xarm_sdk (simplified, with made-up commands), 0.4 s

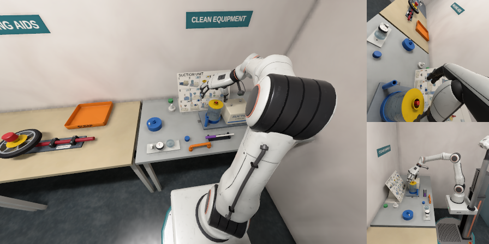R 642 -145 213, 30 -14 -94, 48 88 2, 126, tips 22 -6 177, 34 142 178, 9 141 178, -14 57 94, -30 55 85. Base. Camera 20 144 691, 67 -9 -74, -14 -99 0
arm.set_servo_cartesian([641.8, -145.2, 212.7, 178.8, 19.4, 151.1])
arm.set_gripper_position(788)
arm.move_thumb(21.9, -6.3, 176.9)
arm.move_index(33.7, 141.8, 178.0)
arm.move_middle(8.7, 141.0, 178.0)
arm.move_ring(-13.9, 57.4, 93.9)
arm.move_little(-30.0, 55.5, 84.6)
base.move(0.0, 0.0, 0.0)

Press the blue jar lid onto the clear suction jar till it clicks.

arm.set_servo_cartesian([640.4, -53.6, 209.4, 179.0, 19.7, 156.7])
arm.set_gripper_position(760)
arm.move_thumb(21.4, -3.4, 176.8)
arm.move_index(33.6, 138.0, 178.2)
arm.move_middle(8.7, 139.0, 178.0)
arm.move_ring(-13.9, 57.4, 92.8)
arm.move_little(-30.1, 55.5, 83.5)
base.move(-0.1, 0.0, 0.0)
